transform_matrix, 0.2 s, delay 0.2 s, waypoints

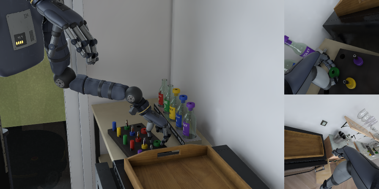R 456 -255 565, 0 0 -100, 100 0 0, 96, tips 15 -12 123, 21 106 124, 4 106 125, -13 107 122, -28 104 102. L 476 344 37, 0 0 -100, -98 -17 0, 27, tips 15 -24 124, 24 -66 125, 6 -66 125, -10 -40 64, -21 -40 57. Base. Camera 939 -1048 819, -33 87 -36, 93 36 0
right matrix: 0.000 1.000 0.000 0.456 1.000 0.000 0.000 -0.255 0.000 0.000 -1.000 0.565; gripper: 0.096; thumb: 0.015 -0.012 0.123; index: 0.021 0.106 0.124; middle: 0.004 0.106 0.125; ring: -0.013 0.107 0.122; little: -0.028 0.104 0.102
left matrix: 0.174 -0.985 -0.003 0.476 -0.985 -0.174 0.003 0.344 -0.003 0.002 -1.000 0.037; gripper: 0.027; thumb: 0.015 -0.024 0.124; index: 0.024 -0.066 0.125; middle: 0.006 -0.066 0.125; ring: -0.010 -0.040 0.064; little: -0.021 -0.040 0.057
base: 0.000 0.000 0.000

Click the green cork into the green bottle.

right matrix: 0.000 1.000 0.000 0.456 1.000 0.000 0.000 -0.256 0.000 0.000 -1.000 0.565
left matrix: 0.181 -0.983 -0.005 0.475 -0.983 -0.181 0.002 0.345 -0.003 0.005 -1.000 0.055; gripper: 0.012; thumb: 0.018 -0.052 0.115; index: 0.022 -0.050 0.121; middle: 0.005 -0.053 0.120; ring: -0.010 -0.040 0.059; little: -0.021 -0.040 0.055
